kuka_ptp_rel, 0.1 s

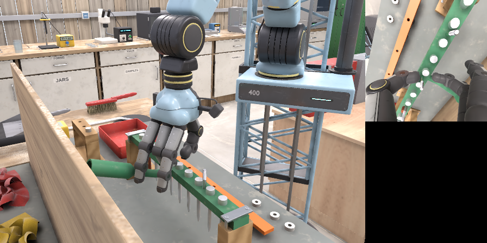R joints 4 27 -11 118 9 35 -10, 609 -132 144, 1 0 -100, 98 -19 1, 26, tips 0 -26 157, 30 100 173, 0 23 160, -30 100 173. Torso joints 523. Camera 1210 144 495, -85 -38 -36, -40 92 -1

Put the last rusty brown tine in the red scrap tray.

PTP_REL {A1 -0.20, A2 -1.28, A3 -0.30, A4 -0.43, A5 -0.49, A6 1.70, A7 0.34}
GRIP(24.9)
SET_thumb({thumb_x 0.0, thumb_y 0.5, thumb_z 0.9})
SET_index({index_x 0.0, index_y 3.3, index_z -2.9})
SET_ring({ring_x 0.0, ring_y 1.2, ring_z -0.8})
